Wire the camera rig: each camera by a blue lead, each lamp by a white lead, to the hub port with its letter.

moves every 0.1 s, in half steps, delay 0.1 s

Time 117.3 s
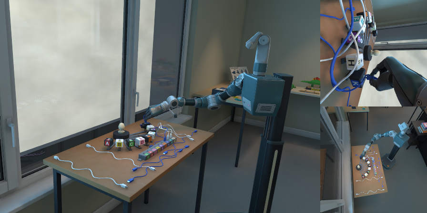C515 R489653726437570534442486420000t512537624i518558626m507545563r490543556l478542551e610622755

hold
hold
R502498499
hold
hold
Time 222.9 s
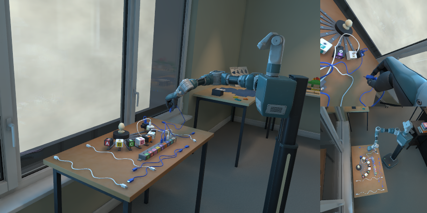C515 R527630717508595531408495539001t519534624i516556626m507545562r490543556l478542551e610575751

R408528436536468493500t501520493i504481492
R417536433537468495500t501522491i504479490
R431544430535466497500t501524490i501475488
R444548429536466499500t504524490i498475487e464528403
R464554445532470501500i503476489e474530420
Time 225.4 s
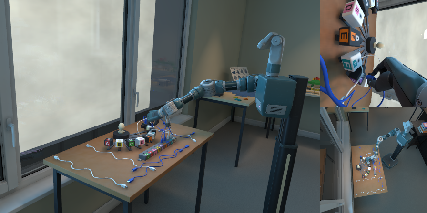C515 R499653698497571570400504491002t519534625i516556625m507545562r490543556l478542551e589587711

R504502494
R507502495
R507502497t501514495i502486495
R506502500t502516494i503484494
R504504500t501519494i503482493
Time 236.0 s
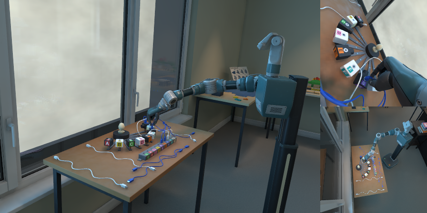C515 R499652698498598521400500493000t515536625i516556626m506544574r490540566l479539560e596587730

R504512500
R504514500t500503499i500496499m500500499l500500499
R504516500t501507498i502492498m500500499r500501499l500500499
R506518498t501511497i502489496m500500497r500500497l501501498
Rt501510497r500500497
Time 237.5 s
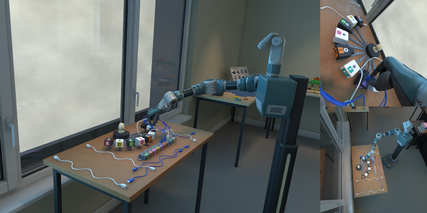C515 R499653698497598521400499493000t515536624i516555626m506544568r490541560l478540555e596588729

R503518503r500500502l500500502
Rm500500502
R508518504i500498499r500500501
hold
R509518501m500500501r500499501l500499501
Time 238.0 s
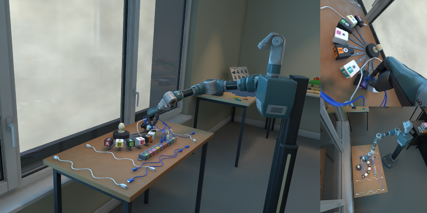C515 R499653698498598521400499493000t515535624i516554626m506544571r490541563l479540557e596588729

hold
hold
R504510499t500503500i500498500
R503504497t500499500i500502500m500500501r500500501
R501502497t500492500i499511500m500500502r500500502l501500501
R504502499t500488500i499516500l500500502
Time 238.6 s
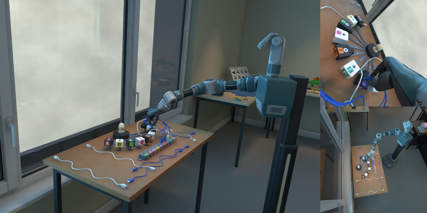C515 R499652698498598521400499493000t515535625i516554626m506544572r490540564l478539558e596588729

R504498499t500488500i499515500
R505490496t500493500l500500501
R504470494
R504446492
R503416497503500501500e497458510
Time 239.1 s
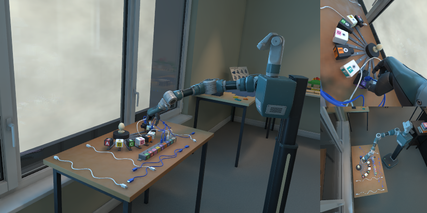C515 R499651698499598521400500493020t515522625i515571626m506544574r490540566l479539560e596587729

R507400506504502500500e499446513
R517406541511504500500
R526428580515506501500
R532464610519506499500
R535492622519506499500e538490556
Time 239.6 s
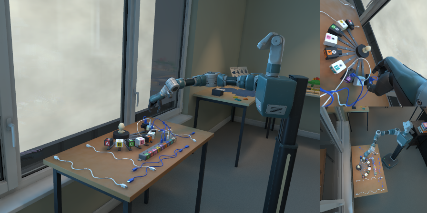C515 R502629706498596528400500496021t515522625i515572626m506544574r490540566l479539560e598575737

R538508625519506499500e548494559
R538506625519506499500e546496553
R540504624519506499500e543498548
R540504624519506499500
R539518620521506499500
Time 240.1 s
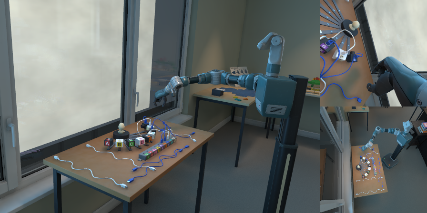C515 R511629740501590544400500501021t515522625i515572626m506544574r490540566l479539560e611573752

R538540614521506499500
R531574595519506499500
R525598572517504500500e505538502
R515606546515502499500
R508598527509502501500
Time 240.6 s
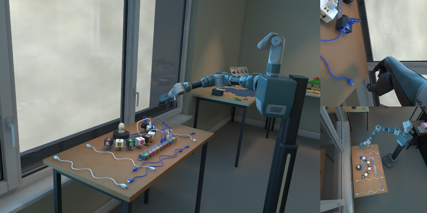C515 R519643768504581558400500506021t515522625i515572626m506544574r490540566l479539560e619579759

R506580515504502500500
R505558507
R503530501
hold
hold
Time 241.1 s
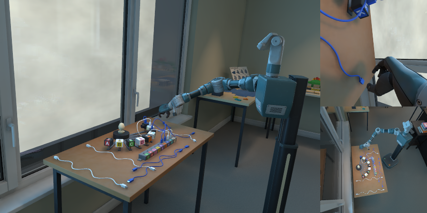C515 R520662773505579561400500508021t515522625i515572626m506544574r490540566l479539560e617588756

R503496497
hold
hold
R501498497e503514497
Re509530496
R504500499e514542497
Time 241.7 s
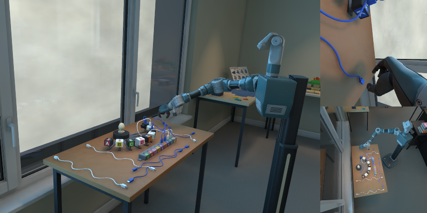C515 R520662773505579561400500507021t515522625i515572626m506544574r490540566l479539560e617589756

Re513544495
R504500499e512544493
Re509542490
R503500497e510542488
Re510542486
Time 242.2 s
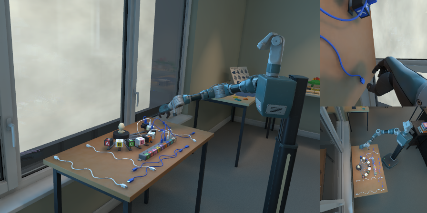C515 R520662773504579561400500507021t515522625i515572626m506544574r490540566l479539560e621599755

R503500497e508544482
Re505544479
Re504542477
R504500499e504542475
Re502542471
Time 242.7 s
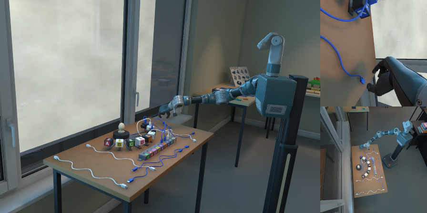C515 R520662773504579561400500507021t515522625i515572626m506544574r490540566l479539560e624610751

R503500497499500498500e501540468
Re497540465
Re497538463
Re496536461
Re495528463
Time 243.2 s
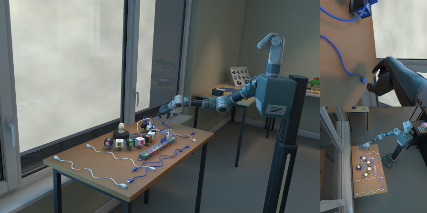C515 R520662773505579561400500507021t515522625i515572626m506544574r490540566l479539560e625621743

R503500497
hold
hold
hold
hold
R501510519501500502500
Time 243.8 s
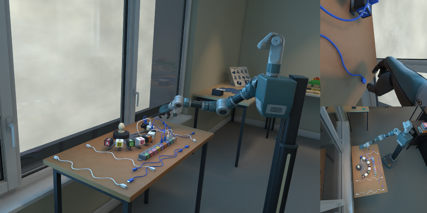C515 R520662773505579561400500507021t515522625i515572626m506544574r490540566l479539560e625625738

R500524540501500504500
R501534549500498506500
R503534542500498506500
R503532526502500506500
R502526512501500504500
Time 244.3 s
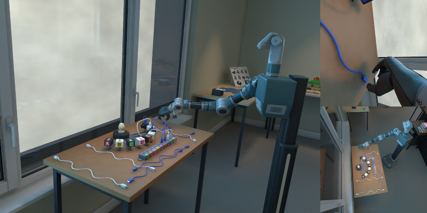C515 R520669783502579561400497507021t515522625i515572626m506544574r490540566l479539560e625624739

R503522501
R502516499
R501514497
R504510499
R504510499
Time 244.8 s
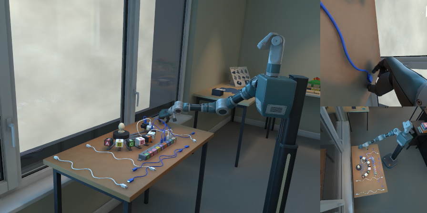C515 R520674784500579562400495507021t513522624i515572626m506544574r490540566l479539560e624625738

Rt504500500
hold
Rt505501500
Rt504504500i500496500
R506506500t503505500i500494500
hold
R506506500t503505500i500493499
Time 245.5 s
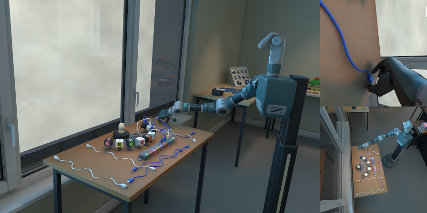C515 R520674784500578562400495507019t512523624i515570626m506544574r490540566l479539560e624625738

R508508499t503505500i501493499
hold
Rt503505500i501494500
R506510498t503505500
Rt503505500i501494500
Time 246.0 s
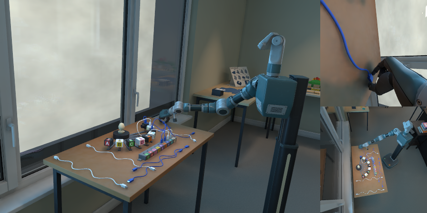C515 R520674784500578562400495507012t512527624i515564626m506544574r490540566l479539560e624625738

Rt503505500i501493499
Rt502505500i501492499
Rt502505500i501491499
R508510499t502505500i501491499
R508510499499500498500t503506498i502490497
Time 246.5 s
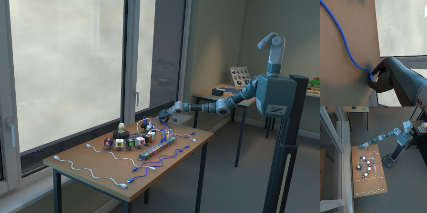C515 R520674784499578562400494507006t513532625i515562627m506544574r490540566l479539560e625625738

Rt503515495i503481493m500500498r500501498l500500498
Rt504523491i505473488m500500497r500500497l501500497
Rt504525490i505471487m500500497
Ri506471487m500500497r500500497l501501497
Rm500500497r500500497
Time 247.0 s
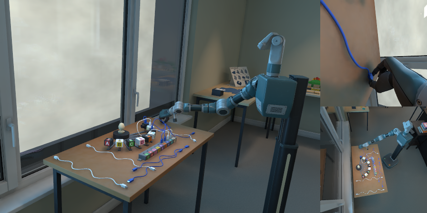C515 R520674784499578562400494506003t513534624i516560627m506544571r491540563l479539557e625625738

Rm500500497l500500498
Rm500500497r500500497l500500498
hold
R507506497m500500497r499501497l500501498
R507486497
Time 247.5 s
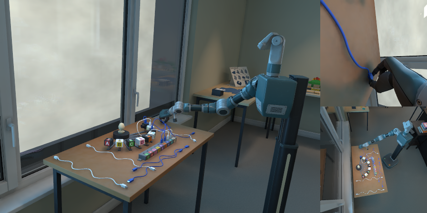C515 R520674784499578562400494506003t513535624i515560626m506544567r491540559l479540554e625625738

R508458499499496498500
R506420498500484500500t504521492i505474489m500500497r500501498l500501498
R509400490499470498500t502514496i503481493
R513404484499458498500t502512497i503483494m500501498r500501499
R516420479499452498500t503515495i504481493r500502499
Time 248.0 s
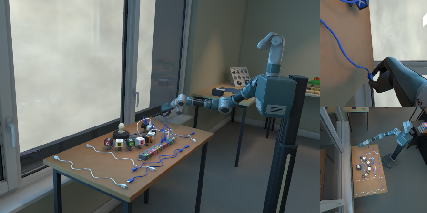C515 R521658783491578561400495491004t513533624i515560626m507545563r490542556l478541551e630623745

R517442477499448498500t503519493i504479492
R517462477499448498500t504523492i504478491
R517480477499448498500t504524491i502475489
R517490477499448498500t506525490i497473487
R518496478499448498500t511522491i492475487
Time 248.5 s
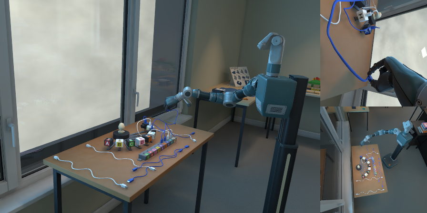C515 R525647777466579552415497448000t507538622i525556626m507545562r490543555l478541551e641615758

R516500479499448498500t516522492
R516504479499448498500t517524491i502474487
R515508477499448498500
R516520479502448499500i503475488
R514536480502448499500t504527489
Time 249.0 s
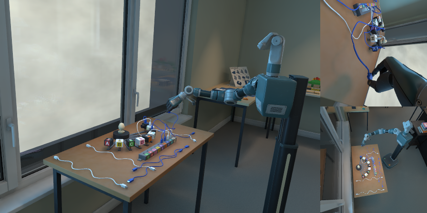C515 R528649772447579532447499415004t519532625i516558626m507545562r490543555l478541551e644611762

R515558482502448499500t499524491i504479491
R511574483500450500500t497521492i503481492
R508584488500458500500t497514496i502488496l500501500
R505580492500468500500t497513496
R506558493502482499500
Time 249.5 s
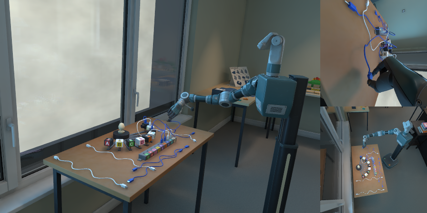C515 R530667768439579508487499401005t518533625i516559626m507545562r490543555l478542551e633614755

R507534495t500516495i503484494
R506514498t500514496i502485495
Rt500513496i502486495
hold
hold
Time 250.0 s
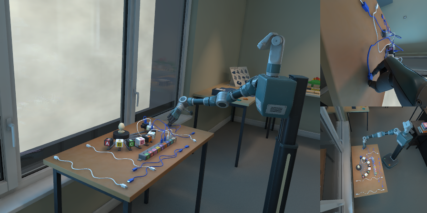C515 R530674768439579505492500400005t515532625i516559626m507545562r490543555l478542551e627614750

R503496497500500500500t500507498i501493498
Rt501500500i500499500
Rt500499500i500501500
R504496499t500498500i500501500
R504494499t500498500i500502500
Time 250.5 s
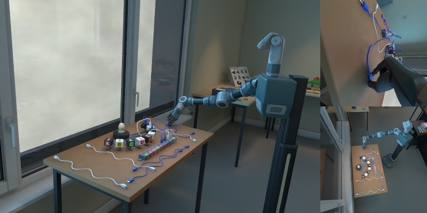C515 R530674768439579505492500400008t516531625i515561626m507545562r490543555l478542551e626614750

R506490498t500498500i500503500
R511472496t500493500i499509499m500499504r500498504l501498503
R518448496500502500500t500491500i500510499l500499503
R522424496500512496500t500494499i500507499m500499507r500498507l500499503
R524414495498526490500m500500504r500500504l501497504e562484545
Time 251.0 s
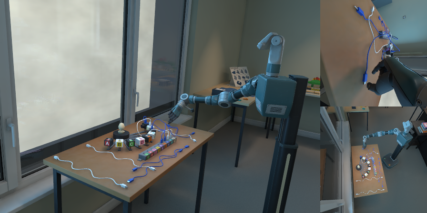C515 R532666767439579506490500400020t515523625i515570626m507544566r490541559l478541553e632614753

R517418494496538484500m500500506r500500504l501498504
R508430493495544481500m500500505
R498448494493546481500r500500502l500500502
R490460497491548482500r500500502l500500502
R485472501489548483500
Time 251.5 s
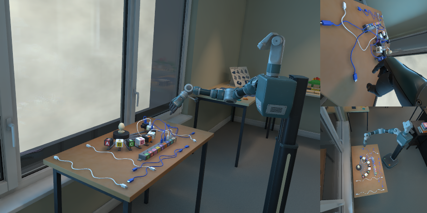C515 R535649767457588521456500410021t515522624i515572625m507544574r490541564l479539558e643609763

R480478503487548483500r500499501
R476488505486548484500
R475492507484548487500
R474496510484548487500
R474498512482548487500
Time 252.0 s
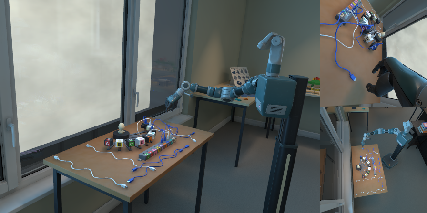C515 R530646769481596523422500437021t515522624i515572625m507544574r490540566l478539559e637606761

R476498509483546489500
R478500510482546492500
R482500509481548494500
R486502509482548496500
R490500508482548496500
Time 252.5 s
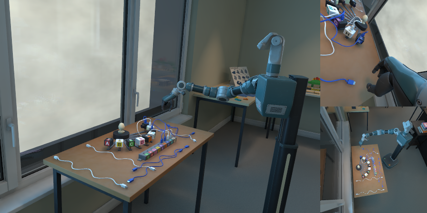C515 R524646772497599510403500476021t515522624i515572625m507544574r490540566l478539559e628605757

R496498508480548499500
R501498504479548501500
R507500502480546503500
R513498500480546503500
R518498496481548505500e528508513
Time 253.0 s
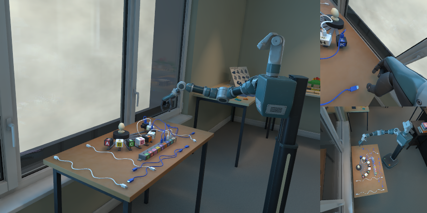C515 R523647773498600491402500518021t515522624i515572625m507544574r490540566l478539559e628606757

R521498494481548507500
R526498490482548509500
R529498487483548511500
R533500486483548513500
R537500484484548514500
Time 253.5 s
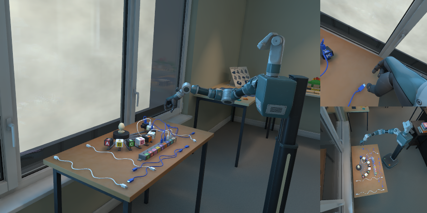C515 R529646771484596478419499558021t515522624i515572625m507544574r490540566l478539559e638610760

R540502481484548514500
R540502481485546516500
R539506479487546518500
R539508479490548519500
R537510478490548519500
